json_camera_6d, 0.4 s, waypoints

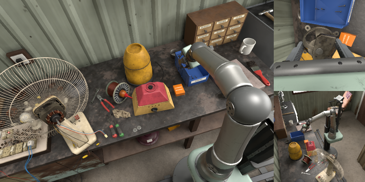R 280 -173 966, 5 1 100, 44 90 -3, 80. Camera 975, -13 -58 -81
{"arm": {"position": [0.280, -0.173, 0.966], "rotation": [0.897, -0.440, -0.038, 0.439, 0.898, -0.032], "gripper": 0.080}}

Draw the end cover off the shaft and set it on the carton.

{"arm": {"position": [0.412, -0.171, 0.993], "rotation": [0.952, -0.280, -0.120, 0.255, 0.948, -0.192], "gripper": 0.070}}
